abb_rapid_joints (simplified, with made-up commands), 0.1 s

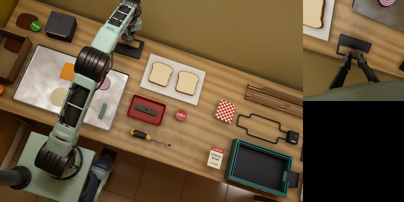R joints 8 52 5 66 -5 62 -37, 656 -64 87, 0 -1 -100, -56 83 -1, 18. Torso joints 390. Base. Camera 42 -223 1327, 27 -3 -96, 29 -95 11
MoveAbsJ [8.3,51.6,4.8,66.5,-4.7,61.9,-36.9], v10, fine, tool0;
g_MoveTo 18.2;
Set_torso [389.8];
Set_base [0.0,0.0,0.0];

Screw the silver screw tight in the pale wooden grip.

MoveAbsJ [11.6,52.1,10.8,66.2,-9.8,62.5,-61.3], v300, fine, tool0;
Set_base [0.0,-0.1,0.0];
